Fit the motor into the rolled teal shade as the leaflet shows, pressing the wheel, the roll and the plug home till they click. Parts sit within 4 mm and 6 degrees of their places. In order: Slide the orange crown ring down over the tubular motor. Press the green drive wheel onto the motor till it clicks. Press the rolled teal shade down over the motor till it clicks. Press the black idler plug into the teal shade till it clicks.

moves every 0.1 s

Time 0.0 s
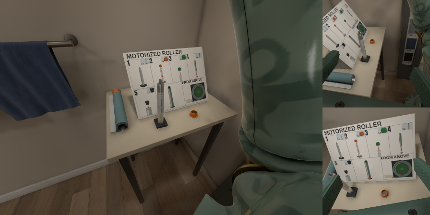C537 R561498336451550572584504554110e517472287 L440495268575538553545529416110e384537207 E458538

hold
R500501502500501496500 L503503502499499499500
R499502505500503491500 L508507505498498499500
R497503509499505484500 L513514510496497498500
R495502512498507478500 L518519514495496496500
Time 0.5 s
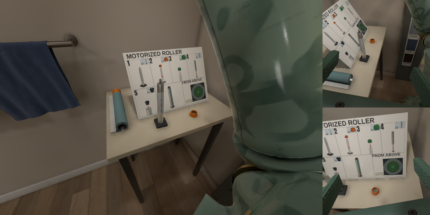C537 R561499339464558573586490550110e511476291 L444499271575539554548525416110e385539208 E458538

R494500513498507474500 L522523517494495495500
R493496512498506473500 L525526520493494496500
R492490510498505472500 L528529522492493497500
R490483507497504472500 L530532524491492497500
R488476504496502474500e485525509 L530533525491492497500
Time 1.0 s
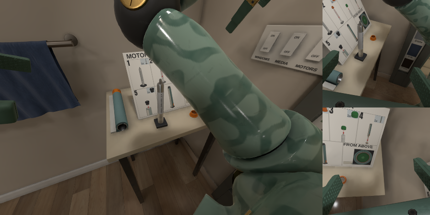C537 R556494344503569572575451544110e496495300 L458514282570542557560509420110e388546215 E458538

R487470500495500477500e493513505 L530533525491492498500
R488469497495499482500 L527529522492492499500
R490471494495498487500 L522523517494493500500
R493480495497498493500 L513515510496496500500
R497490497499499497500 L505507505
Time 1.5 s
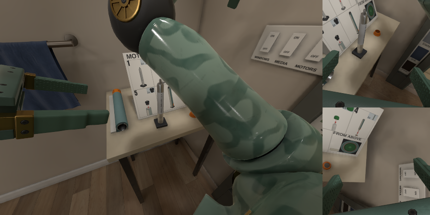C537 R550481343520572567560437550110e494497300 L469526292565547560568499426110e393549224 E458538

L501501501
hold
R501500500
hold
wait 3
B500499499
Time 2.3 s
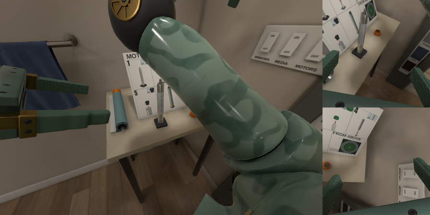C537 R550481343520572567560437550110e494497300 L469526292565547560568499426110e393549224 E458538

B498491493
L501499500 B495478483
B493466473
B491459467
B491460467
